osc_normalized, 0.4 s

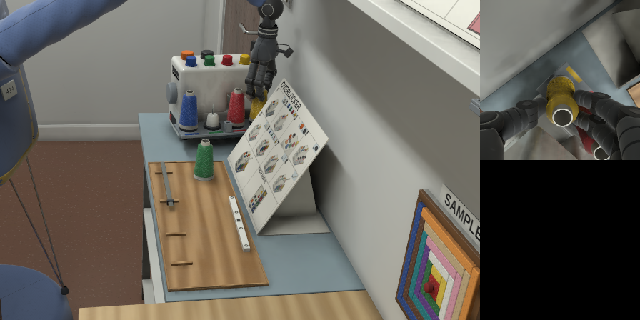R 851 208 174, -1 0 -100, -44 -90 1, 31, tips 0 -27 176, 15 27 177, -15 27 177. Base. Camera 786 -1751 905, 1 90 -45, 100 3 8

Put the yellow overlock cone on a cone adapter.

[-0.004, 0.000, -0.030, 0.000, 0.000, 0.000, 0.77, 0.000, -0.084, 0.029, 0.000, 0.070, 0.020, 0.000, 0.070, 0.022, 0.000, 0.000, 0.000]
